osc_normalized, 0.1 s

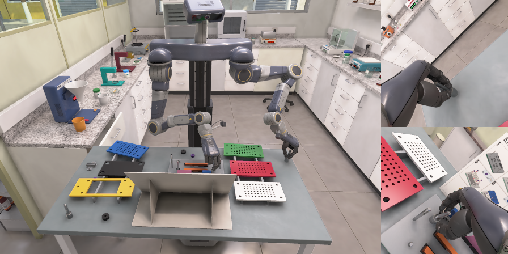R 373 68 76, 5 1 -100, 94 34 5, 25, tips 15 27 124, 24 67 125, 6 67 125, -10 41 66, -21 39 60. L 268 474 51, 0 -1 -100, -18 -98 0, 0, tips 14 -38 124, 24 -53 126, 6 -53 124, -10 -42 56, -22 -42 51. Base. Camera 1283 -4 854, -85 -4 -52, -3 100 -2

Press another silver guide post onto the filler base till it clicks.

[0.021, -0.061, 0.115, 0.001, -0.002, -0.030, 0.48, 0.000, 0.000, 0.000, 0.000, 0.000, 0.000, 0.000, 0.000, 0.000, 0.000, 0.000, 0.000, 0.000, 0.000, 0.000, 0.060, -0.092, 0.065, -0.002, 0.000, -0.038, 1.00, 0.000, 0.000, 0.000, 0.000, 0.000, 0.000, 0.001, 0.008, 0.001, 0.000, 0.000, 0.000, 0.000, 0.000, 0.000, 0.000, 0.000, 0.000]
